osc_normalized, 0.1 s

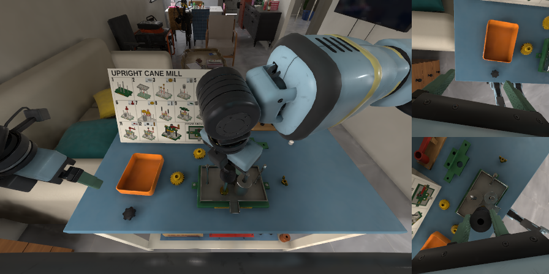R 381 -63 192, 18 -18 -97, -71 -70 0, 42. L 342 311 185, 16 -2 -99, -18 -98 -1, 110. Base. Head 0 48. Camera 185 0 507, 67 0 -74, 0 -100 0

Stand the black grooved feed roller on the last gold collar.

[0.000, 0.000, 0.000, 0.000, 0.000, 0.000, 0.41, 0.000, 0.000, 0.000, 0.000, 0.000, 0.000, -1.00, 0.000, 0.000, 0.000, 0.000, 0.000]
